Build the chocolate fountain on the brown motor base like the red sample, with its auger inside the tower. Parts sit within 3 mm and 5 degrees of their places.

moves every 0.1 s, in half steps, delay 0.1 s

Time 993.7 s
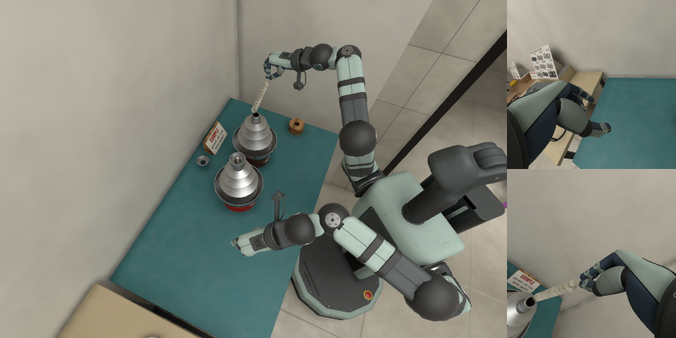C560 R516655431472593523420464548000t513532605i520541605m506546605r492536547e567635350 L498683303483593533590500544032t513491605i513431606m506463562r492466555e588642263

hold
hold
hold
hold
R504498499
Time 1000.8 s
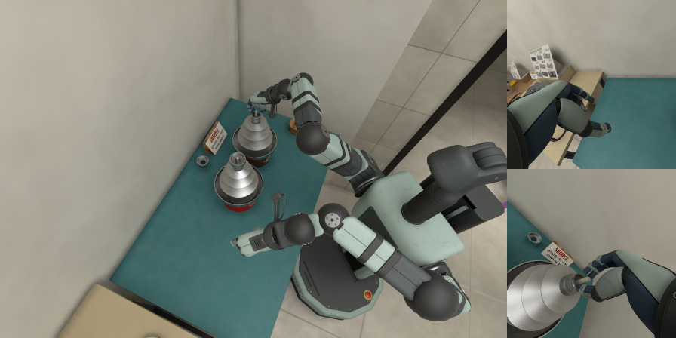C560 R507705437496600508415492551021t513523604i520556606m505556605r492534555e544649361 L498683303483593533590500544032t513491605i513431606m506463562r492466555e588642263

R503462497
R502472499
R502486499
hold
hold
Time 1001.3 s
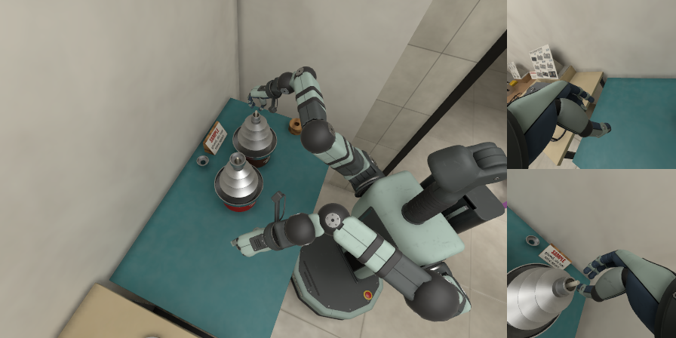C560 R507699437496600508415492551020t513523604i520556606m505556605r492533555e546646361 L498683302483593533590500544032t513491605i513431606m506463562r492466555e588642263

R485494496
R467490491t499498500i500502500m500502500
R457494489498500499500t499494500i500505500m500505500
R455502490t500491500i500509500m500508500
R453526490496498501500t500489500i500511500m500510500
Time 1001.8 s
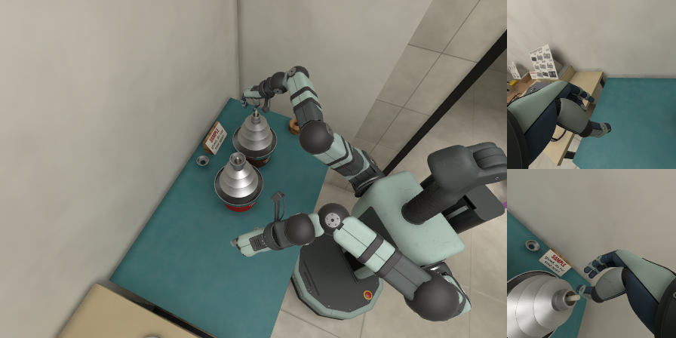C560 R498698435496600507415493551029t512519604i520560606m505560605r492533555e545648361 L498683302483593533590500544032t513491605i513431606m506463562r492466555e588642263

R449550489493498502500t500488500i500511500m500511500e468530512
R441568489491498502500t500488500i500511500m500512500e461540515
R435576487489498501500t500488500i500511500m500512500e462544519
R431578488489498501500t500488500i500511500m500512500
R430574490491500502500t500491500i500508500
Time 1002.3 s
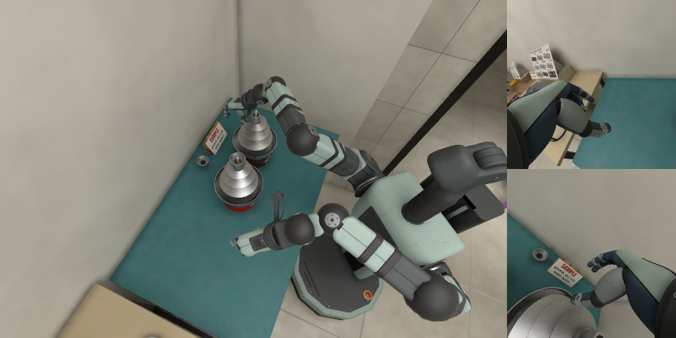C560 R483714432496600500414496550060t512503604i520576606m505576606r492533555e538655364 L498684303483593533590500544032t513491605i513431606m506463562r492466555e588642263

R430572490491498504500
R431574488491496504500
R433576488491496504500
R435578489491498502500
R439582490493496502500
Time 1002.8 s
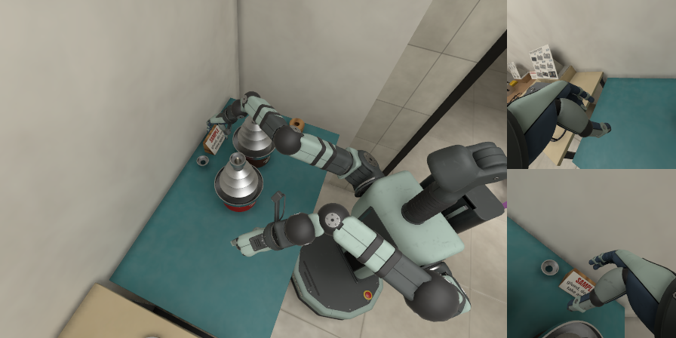C560 R462736429495599490412500548074t512496604i520582606m505582605r492533555e529670375 L498683303483593533590500544032t513491605i513431606m506463562r492466555e588642263

R443586489495496505500
R449588489495496505500
R456588488495496505500
R463580490
R472566490497498503500
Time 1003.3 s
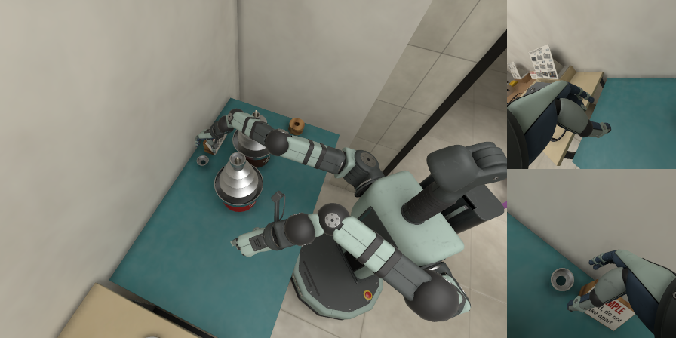C560 R448760426493599485411500545074t512496604i520582606m505582605r492533555e525688384 L498683303483593533590500544032t513491605i513431606m506463562r492466555e588642263

R481544493497498503500
R490524497497498503500
R496508499
hold
hold
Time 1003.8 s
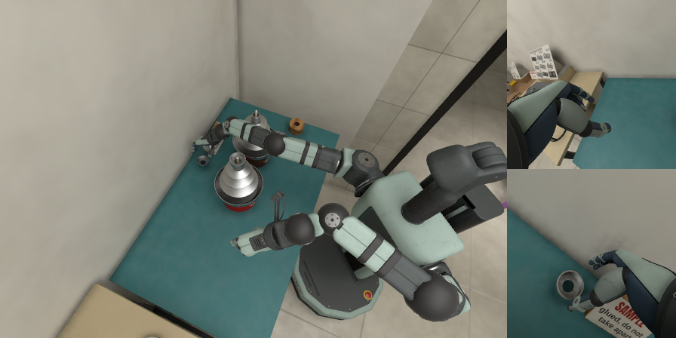C560 R444767426491598483410500544074t512496604i520582606m505582605r492533555e525695389 L498683303483593533590500544032t513491605i513431606m506463562r492466555e588642263

hold
R503510490
R502526484
R502538486
R501542490500500500500t500502500m500499500
R503536495t500501500m500500499
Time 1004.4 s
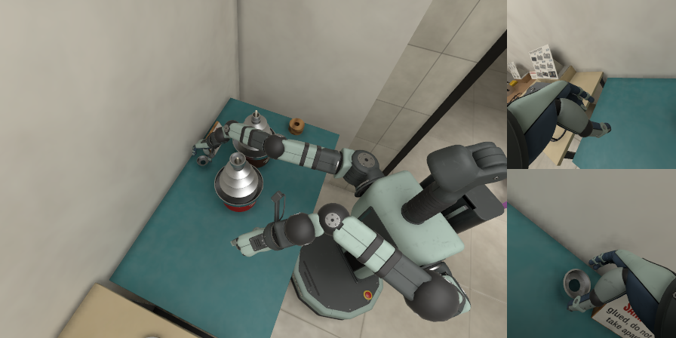C560 R444772424491598483410500544074t512496604i520582606m505582605r492533555e525698388 L498683302483593533590500544032t513491605i513431606m506463562r492466555e588642263

R504526499t500506501i500499500m500498500r500500499
R504512499t500501500i500500499m500499500r500501500
Ri500499500
Rt500504500i500499500m500497500
Rt500500499m500499500
